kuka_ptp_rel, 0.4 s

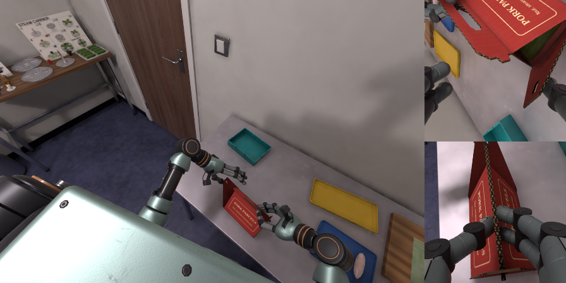R joints -27 -3 123 44 -76 25, 351 -65 926, 34 70 -63, 88 -48 -5, 0, tips 0 -7 145, 12 7 146, -12 9 146. L joints -2 0 106 49 -95 -76, 420 63 936, 7 -75 -66, -6 66 -75, 90, tips 0 54 145, 12 -53 147, -12 -52 147. Torso joints 817. Base. Camera 120 29 1571, 56 23 -79, 38 -92 0

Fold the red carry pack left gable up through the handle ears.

L: PTP_REL {A1 -1.43, A2 -1.19, A3 0.43, A4 0.80, A5 0.95, A6 -0.92}
L: SET_thumb({thumb_x 0.0, thumb_y 0.4, thumb_z 1.0})
